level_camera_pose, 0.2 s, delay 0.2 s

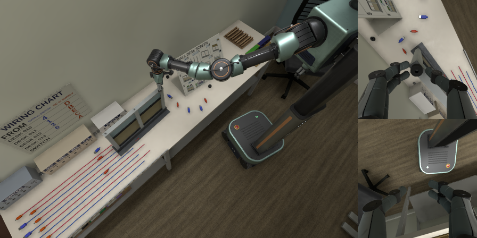R 891 1187 936, -1 100 -6, -89 -4 -46, 45, tips 0 -31 145, 12 30 146, -12 30 146. L -111 977 687, 0 100 2, 9 2 -100, 32, tips 0 25 146, 12 -24 147, -12 -23 146. Base. Camera 1271, 0 90 44, 100 0 0
R723797484499600494411496454045t500500500i500500500m500500500 L472744422500600502509502400032t500500500i500500500m500500500 B500500500

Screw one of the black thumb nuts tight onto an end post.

R723797484499600494411496455045 L473744422498600501581502441031t500499500
